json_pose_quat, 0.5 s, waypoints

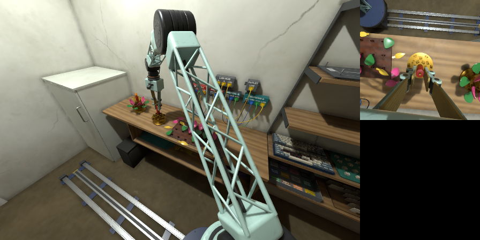R 971 60 155, -1 0 -100, 79 62 0, 26. Base. Head -20 37. Camera 62 181 682, 75 -27 -60, -34 -94 0
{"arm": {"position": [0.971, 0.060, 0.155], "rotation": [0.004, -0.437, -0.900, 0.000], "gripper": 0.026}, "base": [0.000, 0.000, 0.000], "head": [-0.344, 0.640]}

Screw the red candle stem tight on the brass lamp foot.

{"arm": {"position": [0.971, 0.059, 0.156], "rotation": [0.002, -0.761, -0.648, 0.004], "gripper": 0.019}}
